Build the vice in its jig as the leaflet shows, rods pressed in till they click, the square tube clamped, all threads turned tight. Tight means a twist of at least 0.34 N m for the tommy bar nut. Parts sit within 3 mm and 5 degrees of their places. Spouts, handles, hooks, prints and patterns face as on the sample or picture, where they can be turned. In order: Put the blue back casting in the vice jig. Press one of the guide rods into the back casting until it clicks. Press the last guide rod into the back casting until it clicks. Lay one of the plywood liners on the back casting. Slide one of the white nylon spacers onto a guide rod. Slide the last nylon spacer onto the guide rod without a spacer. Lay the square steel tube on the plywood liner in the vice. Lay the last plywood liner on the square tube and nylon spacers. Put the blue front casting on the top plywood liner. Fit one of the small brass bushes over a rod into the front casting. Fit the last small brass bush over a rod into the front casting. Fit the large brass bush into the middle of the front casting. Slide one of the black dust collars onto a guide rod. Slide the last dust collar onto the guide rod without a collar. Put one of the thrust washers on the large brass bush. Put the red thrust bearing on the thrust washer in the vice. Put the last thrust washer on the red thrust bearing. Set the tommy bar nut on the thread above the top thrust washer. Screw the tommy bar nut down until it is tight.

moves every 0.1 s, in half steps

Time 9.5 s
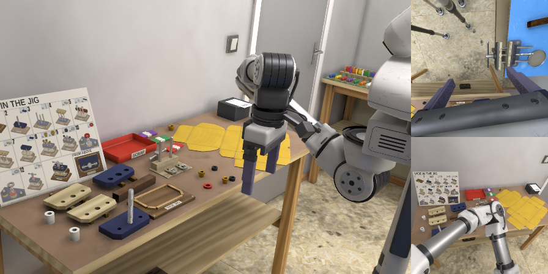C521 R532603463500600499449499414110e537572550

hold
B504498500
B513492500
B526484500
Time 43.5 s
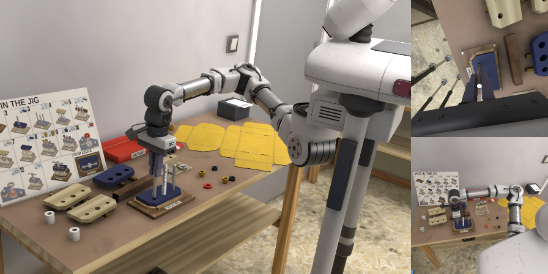C521 R471650557499600500424499565010e537589619

R500504500
R501508502
R501510502
R500510500
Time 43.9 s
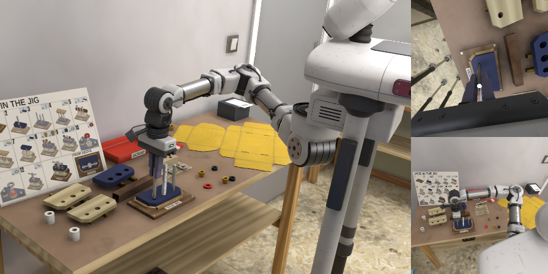C521 R471652557499600500424499565010e537590620

R500510500
R500510500
hold
hold
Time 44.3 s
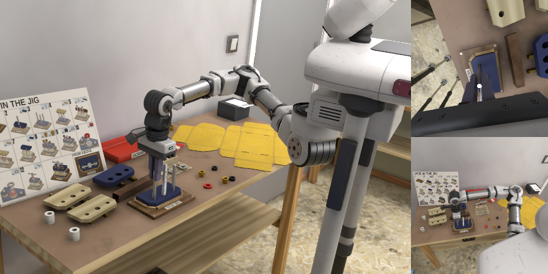C521 R471654557499600500424499565010e536591620

hold
R500508500
R500514500
R500518500
R500514500
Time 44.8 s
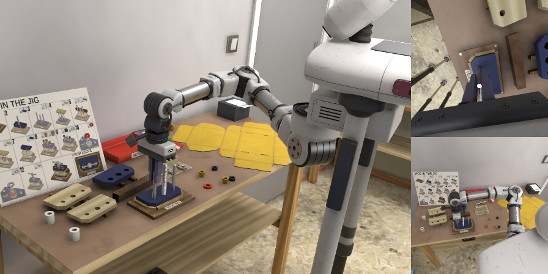C521 R471656557499600500424499565010e536592620

R500518500
R500522500
R500528500
R500532500
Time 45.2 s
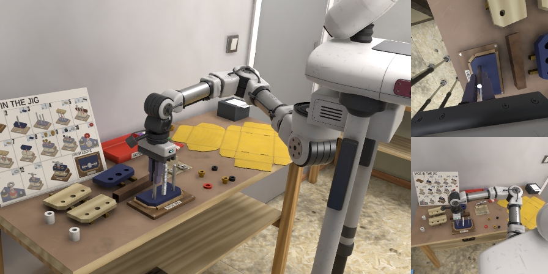C521 R471656557499600500424499565010e536592620

R500530500
R500522500
R500510500
R500500500
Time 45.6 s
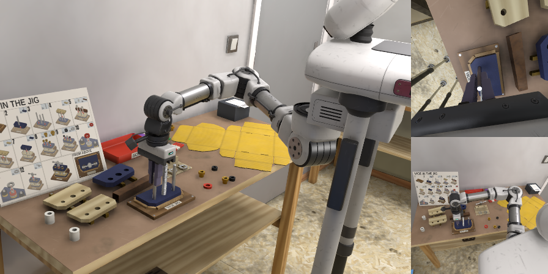C521 R471658557499600500424499565010e536593620

R500492500
R500484500
R500482500
hold
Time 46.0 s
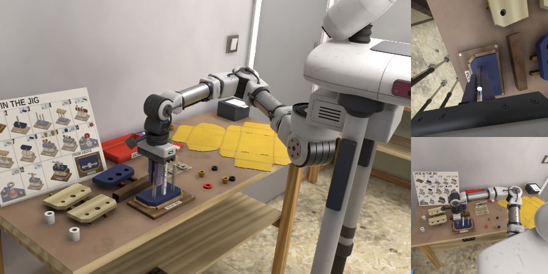C521 R471657557499600500424500565010e537592620

hold
hold
R502498499500500500500
hold
hold
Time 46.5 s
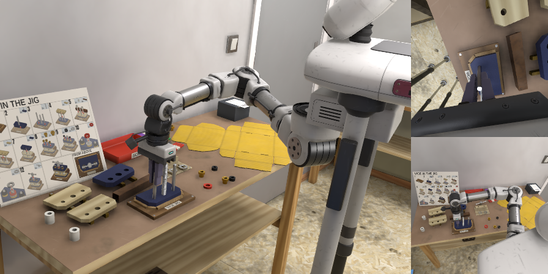C521 R471657557500600500424499565010e536592620

hold
R500498500500500500500
hold
hold
hold
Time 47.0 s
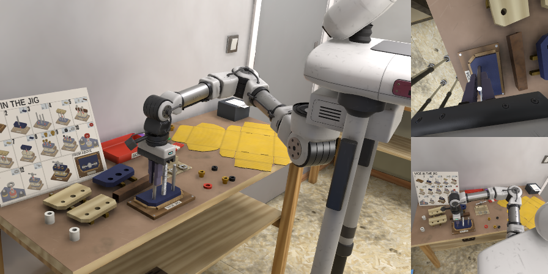C521 R471657557500600501424499565010e536592620

hold
R503498501498500501511
hold
hold
hold
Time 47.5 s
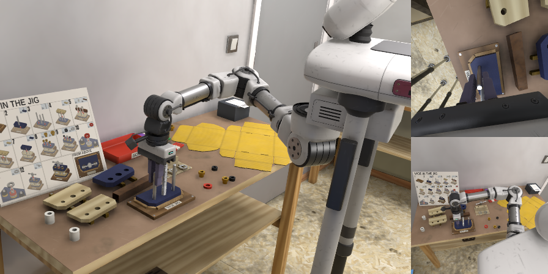C521 R471657557500600500424499565021e536592620

R500498500
hold
R500502500500500500500
hold
R500500500
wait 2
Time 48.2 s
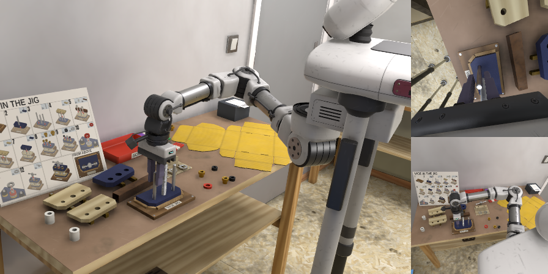C521 R471657557500600500424500565021e536592620

R500480500
R500460500
R498444501
R498444501
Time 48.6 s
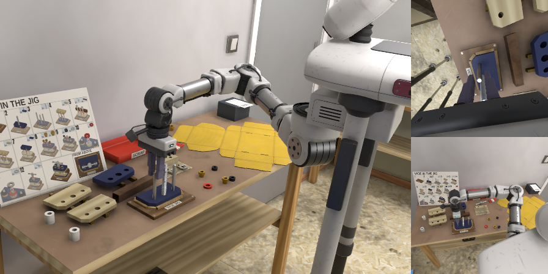C521 R471650557499600500424500565021e537589619

R498454501
R500468500
R500482500
hold
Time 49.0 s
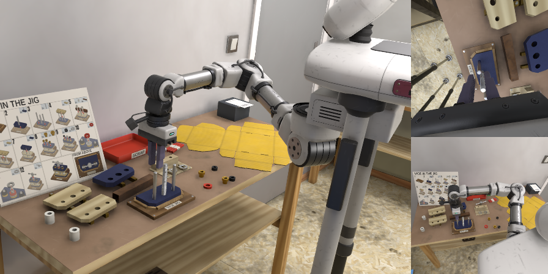C521 R471643557499600500424500565021e538586619

R500500500
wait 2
B506500500
B514500500
B517500500
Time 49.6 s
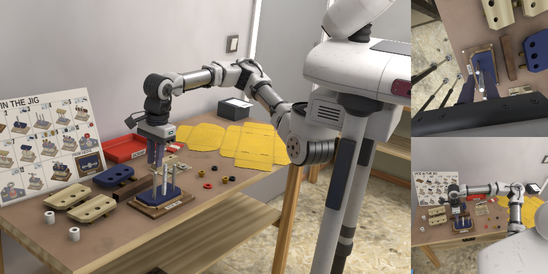C521 R470642558499600500424499565021e536585620

R498504501500500500500
R502498499
hold
hold
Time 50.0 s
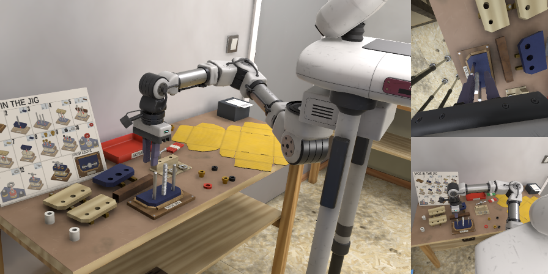C521 R467642559499600500424499565021e534585621

hold
hold
hold
hold
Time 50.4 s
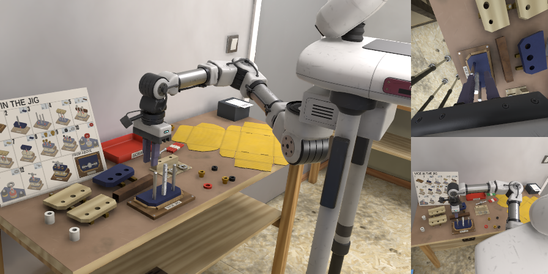C521 R467642560499600500424499565021e534585621

R498500501500500500540
R490496497497498503540
R478494493491498505540
R461506487484496510540
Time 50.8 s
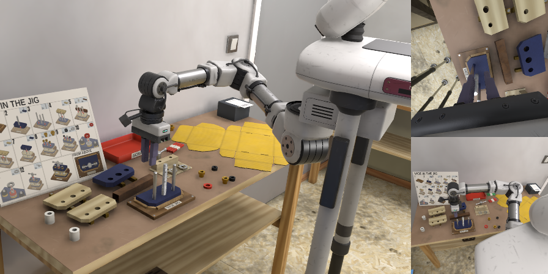C521 R466642559498600499424499565021e533586621

R444522480480494514540
R429538475475490520540
R420546474471490521536
R418550473470490522500
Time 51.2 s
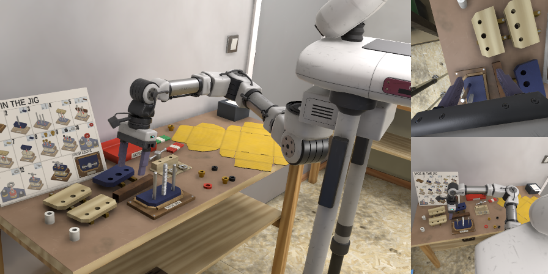C521 R452648555486597481420501560078e530598622

R420552472470490524500
R429550475473492520500
R439548480476494517500
R459540487485496512500
